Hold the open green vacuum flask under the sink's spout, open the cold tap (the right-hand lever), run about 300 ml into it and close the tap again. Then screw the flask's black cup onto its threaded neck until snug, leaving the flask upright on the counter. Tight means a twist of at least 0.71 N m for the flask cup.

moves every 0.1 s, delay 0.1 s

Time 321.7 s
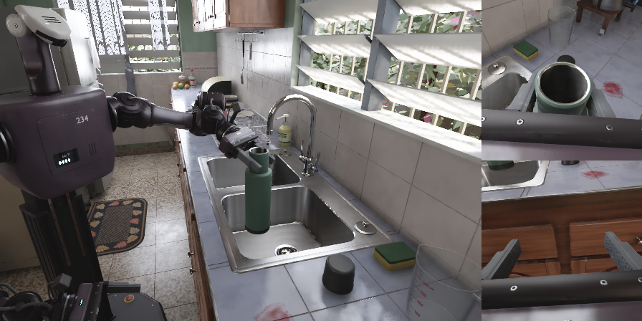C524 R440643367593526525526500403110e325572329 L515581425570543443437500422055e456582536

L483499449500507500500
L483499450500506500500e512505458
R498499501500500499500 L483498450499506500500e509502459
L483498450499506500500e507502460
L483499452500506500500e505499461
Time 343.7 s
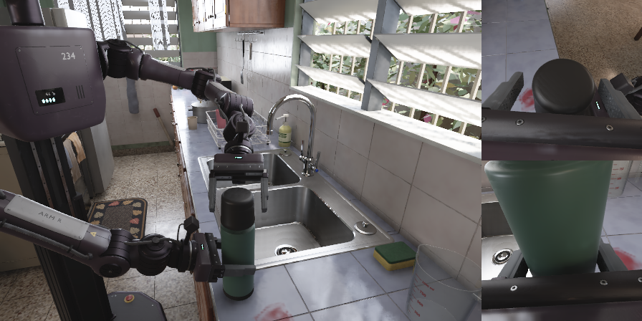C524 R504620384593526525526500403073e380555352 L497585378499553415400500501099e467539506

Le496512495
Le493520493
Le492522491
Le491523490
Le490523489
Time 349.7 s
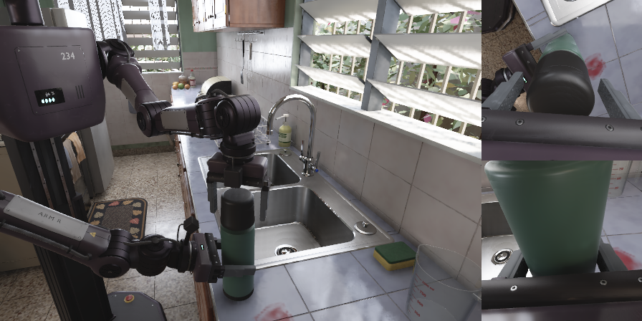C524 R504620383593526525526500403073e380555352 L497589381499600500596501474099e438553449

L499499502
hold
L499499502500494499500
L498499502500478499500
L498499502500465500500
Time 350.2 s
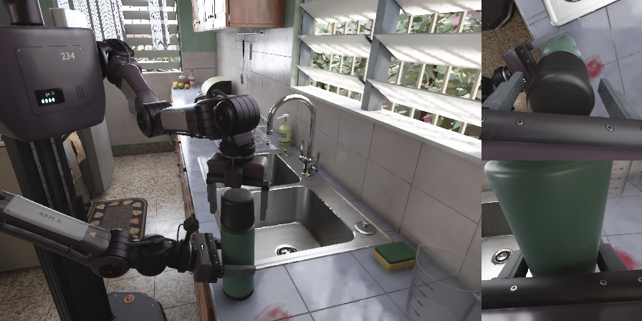C524 R504620383593526525526500403073e380555352 L497589381500600500598500482099e438554449

L499499502500461500500
L499498502500467500500
L499499502500483500500
L498499503500495500500
hold
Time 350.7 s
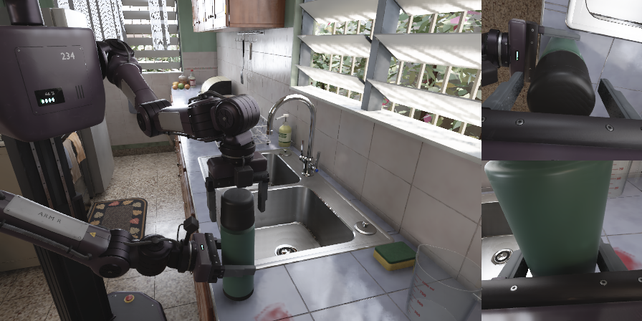C524 R504620383593526525526500403073e380555352 L497589381500600499594501534099e438553449

L499499502
hold
hold
L498499502500501500460
L498499502500501500460
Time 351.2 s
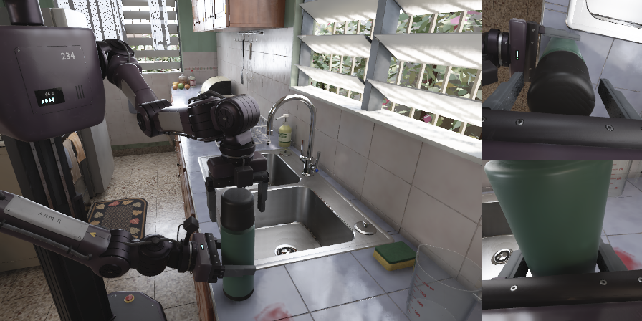C524 R503620383593526525526500403073e380555352 L497589381500600499594501534099e438553449

L499499502500500500460
hold
L499499502500500500460
L498499503500500499460
L498499503500500499490
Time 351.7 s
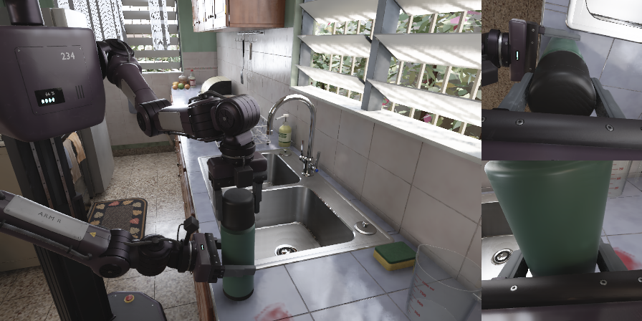C524 R504620383593526525526500403073e380555352 L497589381499600500594501534072e438553449

R499498501 L499499503500500500490
L499499502500500500490
L499499502
hold
hold
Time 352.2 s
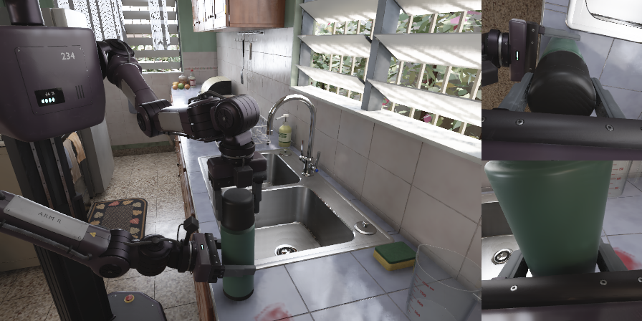C524 R504620383593526525526500403073e380555352 L497589381500600500594501534072e438553449

hold
hold
hold
L499499502500521500500
L498499502500542500500
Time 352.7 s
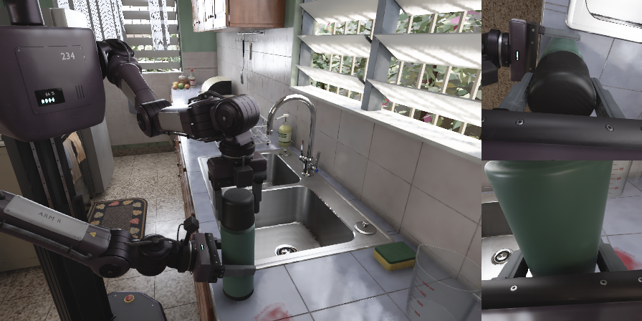C524 R504620383593526525526500403073e380555352 L497589381499600500596501530072e438553449

L498499503500549500500
L498499503500549500500
L499500502500548500500
L499500502500549500500
L499500502500549500500
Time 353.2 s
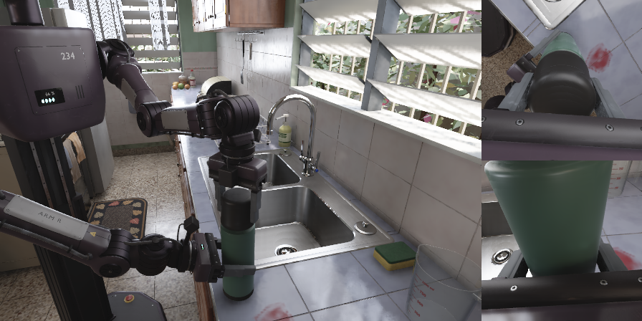C524 R504620383593526525525500403073e380555352 L497589382499600500580501441072e438554449

L498500502500548500500e507487498
L498500502500549500500
L499500502500549500500
L499500502500548500500
L499500502500549500500
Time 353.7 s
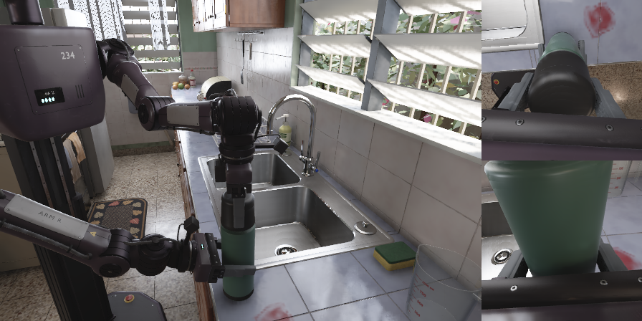C524 R504620383593526525525500403073e380555353 L497590382500600501499501400072e440549448

L499500502500549500500e513479500
L498500502500549500500
L498500502500549500500
L498500502500548500500
L498500503500548500500e513474502
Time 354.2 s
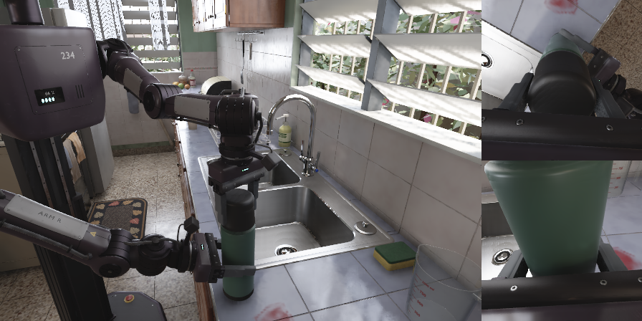C524 R504620383593526525525501403073e380555353 L497590381500600501418501443072e445541448

L498500503500549500500
L498500503500549500500
L498500502500548500500
L498500502500548500500
L498500502500549500500e500500500
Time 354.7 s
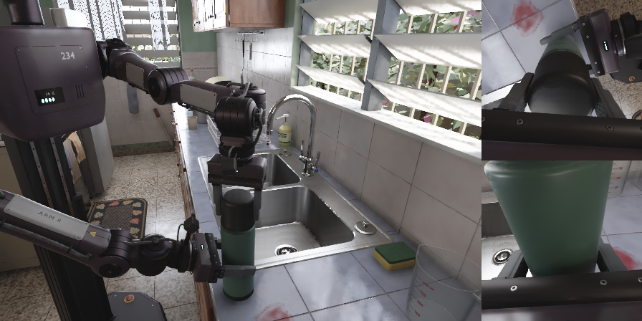C524 R504620383593526525525501403073e380555352 L497590381500600501405500533072e449531448

L498500503500549500500
L497500503499548500500e501500501
L498500503499542500500e500504501
L498500502500536499500
L497500502500530499500
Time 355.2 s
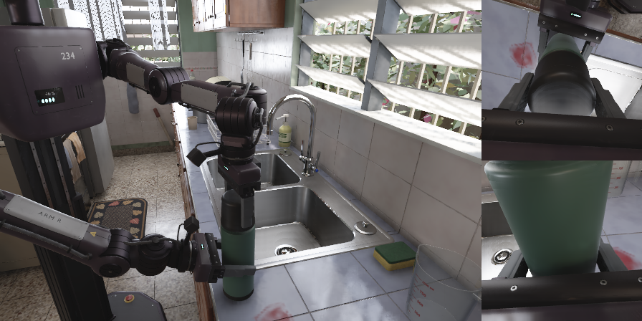C524 R504620383593526524525500403073e380555352 L497590382500600500464500593072e450530449

L497500502500526500500e500502501
L497500502500516500500
L497500503500507500500
hold
L496500503
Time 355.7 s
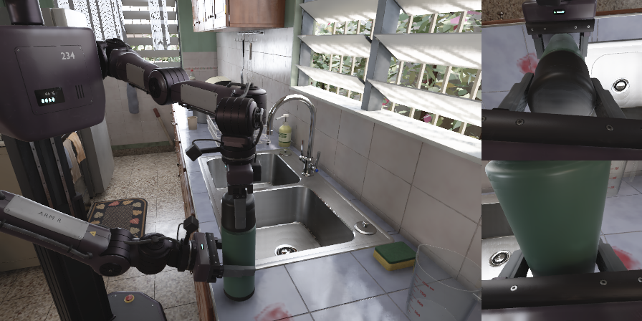C524 R504620383594526522523500403072e380556352 L497590381500600500491500600072e449531449

hold
L496500503500504500500
L496500503500508500500
L496500503500512500500
L497500503500510500500
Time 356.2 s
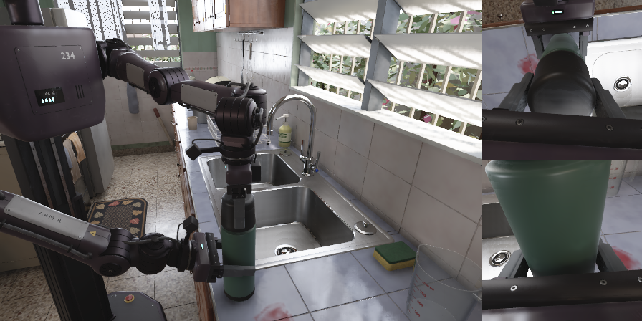C524 R504620383594526522522500403072e380556352 L497590381501600500496500600072e449531449

hold
L496500503500505500500
L496500503
R498498504499496500534 L496500503500504500532
hold
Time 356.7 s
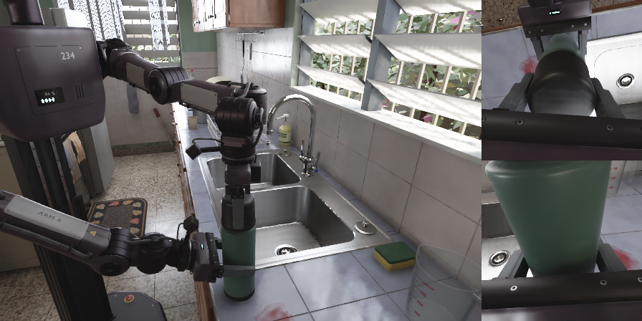C524 R504620383594526521522500402072e380556352 L497590381501600500500500600072e450530449

hold
hold
hold
hold
R499500500500499500500
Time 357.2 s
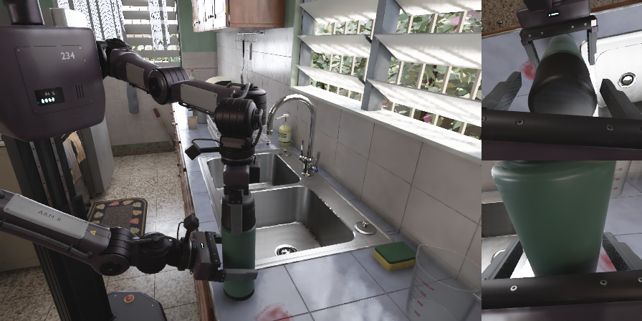C524 R503620384594526524525500403106e380555352 L497590381500600500503500600104e449530449

hold
hold
hold
hold
hold
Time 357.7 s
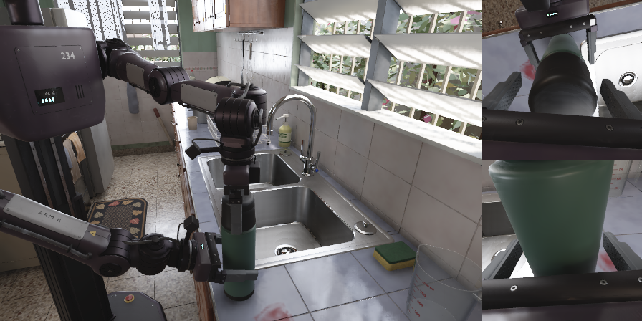C524 R504620384593526525525500403106e380555352 L497590381500600500504500600104e449530449

hold
Le497512500
Le492525500
Le489527499
Le489523499
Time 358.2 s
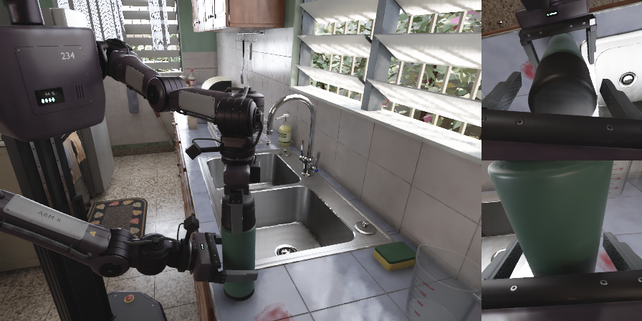C524 R504620383593526524525500403106e380555352 L497590381500600500504500600104e448536449

Le490519499
L498499502e492515500
Le494512501
Le495509501
Le496507502
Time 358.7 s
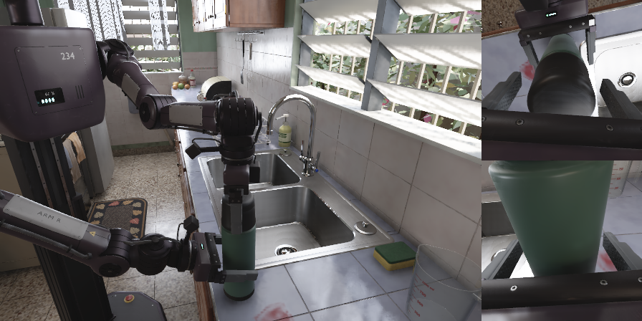C524 R503620383593526525525500403106e380555352 L497590382500600500504500600104e441549448

R499499501
Le499503501
hold
hold
Le501499501
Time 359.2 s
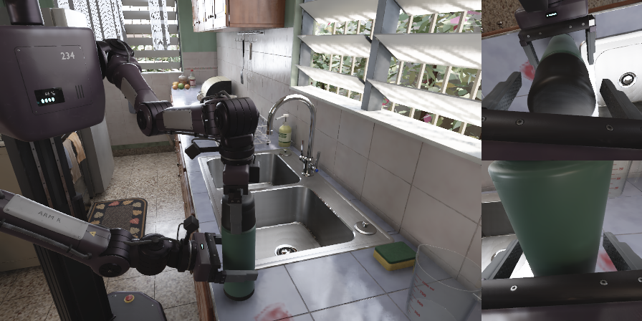C524 R503620383593526525525500403106e380555352 L497590382500600500504500600104e438553449

hold
R493497500 L499493503499500498500
R485495498e494494491 L499482502497500497500
R474492496e486490483 L497470503493500494500
R463489493e476488476 L495460505490500491500e497514509
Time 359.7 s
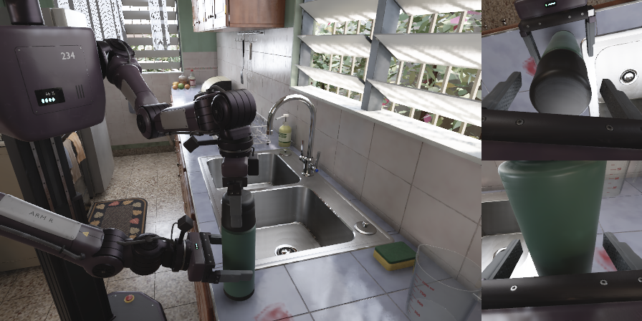C524 R499619382593526524525500403106e378554350 L497585382504600496504504600104e437555450

R456487491e470487475 L491463510488500489500
R455487492e469487478 L486473515487500489500
R463488494 L486482518489500490500
R474492496 L490488515491500493500
R486495498 L495494509495500496500
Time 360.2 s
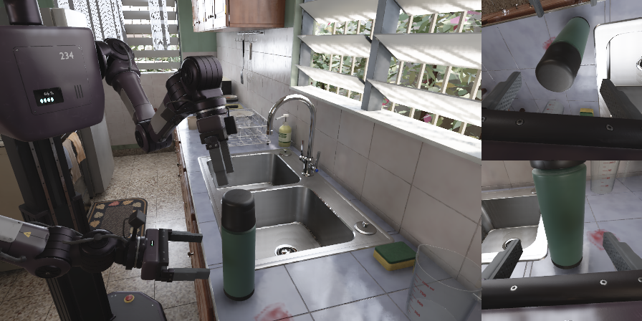C524 R477613378593526524525500403106e361546337 L491569388523594474507525597104e432569459

hold
R500500501 L500500501
hold
hold
hold
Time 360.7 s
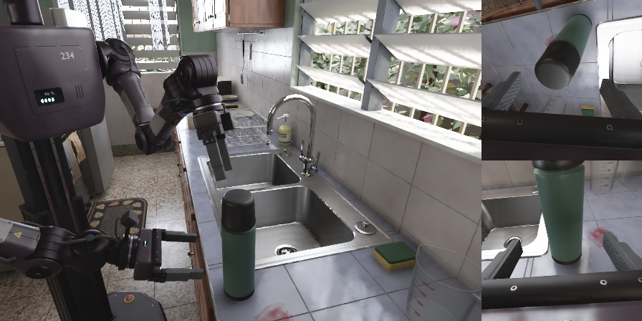C524 R475612377593526525525500403106e358545335 L490569389525593472507527596104e430572461

hold
R499500502
hold
hold
hold
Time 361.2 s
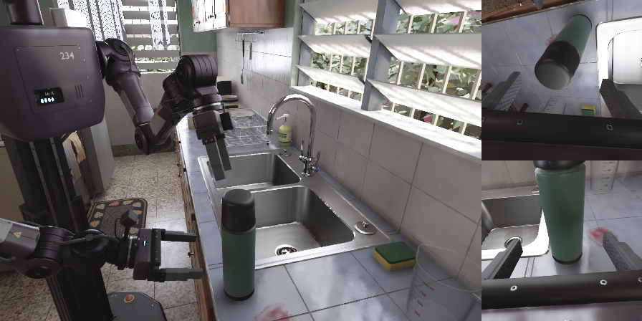C524 R475612377593526525525500403106e358545335 L490569389525593472508527596104e430572461

hold
hold
hold
hold
hold
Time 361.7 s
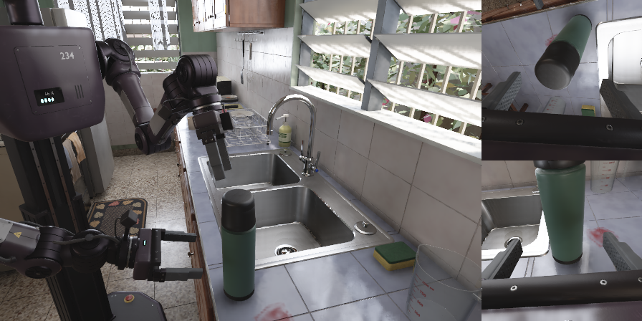C524 R475612377593526525525500403106e358545335 L490569389525593472508527596104e430572461

hold
hold
hold
hold
hold
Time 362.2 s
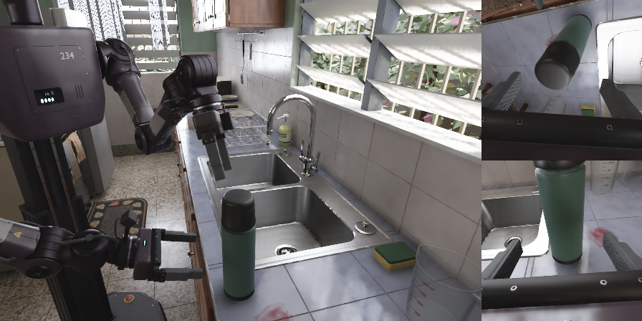C524 R475612377593526525525500403106e358545335 L490569389525593472508527596104e430572461

hold
hold
hold
hold
hold
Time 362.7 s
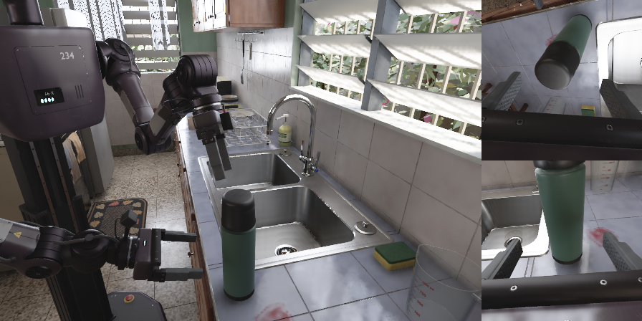C524 R475612377593526525525500403106e358545335 L490569389525593472508527596104e430572461

done
